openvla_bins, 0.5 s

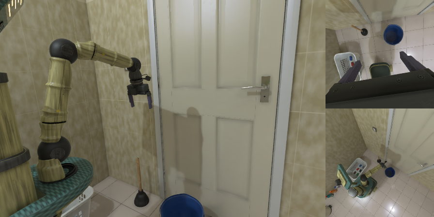R -119 -16 983, 13 91 39, 88 8 -47, 110. Camera 1143, -5 -98 -21

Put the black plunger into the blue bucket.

104 203 207 159 119 111 255
